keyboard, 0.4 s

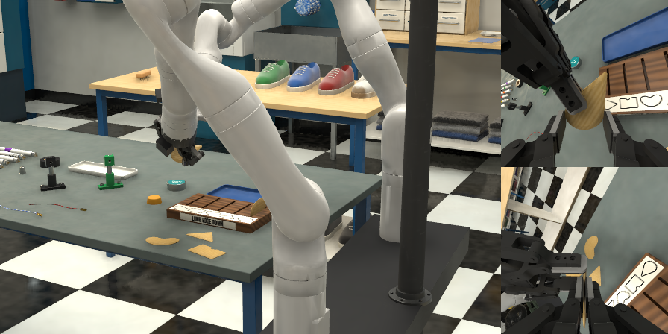R -157 478 1853, -23 74 -64, -10 63 77, 3. L -167 494 1812, -10 62 78, 72 58 -38, 44. Camera 672, 0 28 96, 100 1 0

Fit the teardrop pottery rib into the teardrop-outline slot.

R> x3 L> z16
